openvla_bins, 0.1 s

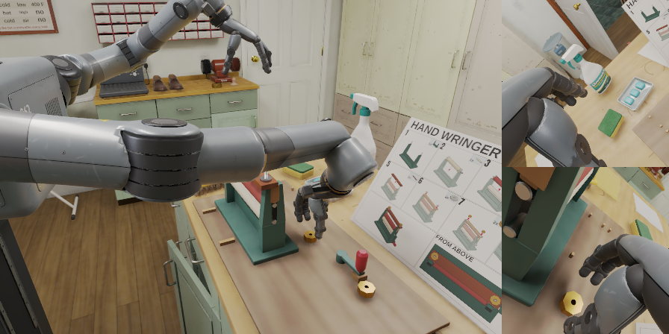R 140 133 767, 3 91 42, -33 -39 86, 55, tips 17 11 124, 27 82 124, 6 83 124, -13 40 66. L -12 -272 912, 2 91 42, -98 10 -16, 96, tips 17 13 122, 29 -106 123, 6 -107 125, -18 -107 121. Base. Camera 503, -2 -91 -42

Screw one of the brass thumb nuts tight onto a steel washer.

128 130 129 128 128 128 141 128 130 128 128 126 128 128 127 128 128 128 128 128 128 128 128 128 128 255 128 128 128 128 128 128 128 128 128 128 128 128 128 128 128
